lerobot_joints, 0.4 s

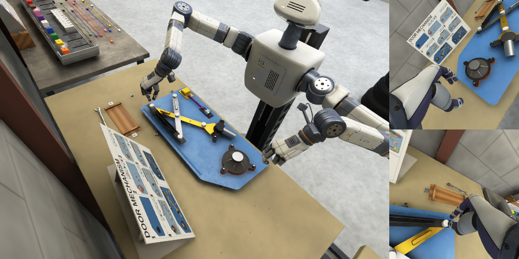R joints 116 52 -117 106 67 -73 82, 596 -285 116, 0 -1 -100, 92 -40 0, 0, tips 15 35 124, 17 55 127, 6 44 72, -10 41 64, -21 40 58. L joints 60 87 -40 131 90 -71 21, 421 299 162, 0 -1 -100, -91 42 0, 47, tips 15 -16 124, 24 -78 125, 6 -78 125, -10 -41 66, -21 -39 60. Torso joints 616. Base. Camera 946 420 826, -43 -47 -77, -78 62 6
{"right_j1.pos": 116.3, "right_j2.pos": 52.2, "right_j3.pos": -116.5, "right_j4.pos": 106.3, "right_j5.pos": 66.5, "right_j6.pos": -72.7, "right_j7.pos": 81.6, "right_grip.pos": 0, "right_thumb_x.pos": 14.6, "right_thumb_y.pos": 35.2, "right_thumb_z.pos": 124.2, "right_index_x.pos": 17.4, "right_index_y.pos": 54.6, "right_index_z.pos": 126.5, "right_middle_x.pos": 6.1, "right_middle_y.pos": 43.6, "right_middle_z.pos": 72.5, "right_ring_x.pos": -9.8, "right_ring_y.pos": 40.6, "right_ring_z.pos": 64.2, "right_little_x.pos": -21.1, "right_little_y.pos": 39.5, "right_little_z.pos": 57.8, "left_j1.pos": 59.8, "left_j2.pos": 86.7, "left_j3.pos": -39.6, "left_j4.pos": 131.4, "left_j5.pos": 89.8, "left_j6.pos": -71.2, "left_j7.pos": 21.0, "left_grip.pos": 48, "left_thumb_x.pos": 15.3, "left_thumb_y.pos": -16.1, "left_thumb_z.pos": 124.4, "left_index_x.pos": 23.9, "left_index_y.pos": -77.6, "left_index_z.pos": 125.3, "left_middle_x.pos": 6.3, "left_middle_y.pos": -77.6, "left_middle_z.pos": 125.3, "left_ring_x.pos": -9.8, "left_ring_y.pos": -40.6, "left_ring_z.pos": 65.8, "left_little_x.pos": -21.1, "left_little_y.pos": -38.8, "left_little_z.pos": 60.0, "t1.pos": 616.3, "forward.pos": 0.0, "left.pos": 0.0, "turn_left.pos": 0.0}

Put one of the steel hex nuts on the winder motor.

{"right_j1.pos": 114.4, "right_j2.pos": 53.7, "right_j3.pos": -115.1, "right_j4.pos": 102.6, "right_j5.pos": 75.2, "right_j6.pos": -55.1, "right_j7.pos": 49.5, "right_grip.pos": 18, "right_thumb_x.pos": 14.6, "right_thumb_y.pos": 24.4, "right_thumb_z.pos": 123.8, "right_index_x.pos": 15.7, "right_index_y.pos": 68.5, "right_index_z.pos": 125.5, "right_middle_x.pos": 6.4, "right_middle_y.pos": 43.7, "right_middle_z.pos": 73.8, "right_ring_x.pos": -9.9, "right_ring_y.pos": 40.7, "right_ring_z.pos": 65.3, "right_little_x.pos": -21.0, "right_little_y.pos": 39.6, "right_little_z.pos": 58.8, "left_j1.pos": 59.6, "left_j2.pos": 86.9, "left_j3.pos": -39.8, "left_j4.pos": 131.5, "left_j5.pos": 89.6, "left_j6.pos": -70.8, "left_j7.pos": 21.0, "left_grip.pos": 48, "left_thumb_x.pos": 15.4, "left_thumb_y.pos": -16.2, "left_thumb_z.pos": 124.4, "left_index_x.pos": 23.9, "left_index_y.pos": -77.5, "left_index_z.pos": 125.3, "left_middle_x.pos": 6.4, "left_middle_y.pos": -77.5, "left_middle_z.pos": 125.3, "left_ring_x.pos": -9.8, "left_ring_y.pos": -40.7, "left_ring_z.pos": 65.8, "left_little_x.pos": -20.9, "left_little_y.pos": -38.7, "left_little_z.pos": 60.0, "t1.pos": 617.9, "forward.pos": 0.0, "left.pos": 0.1, "turn_left.pos": 0.0}
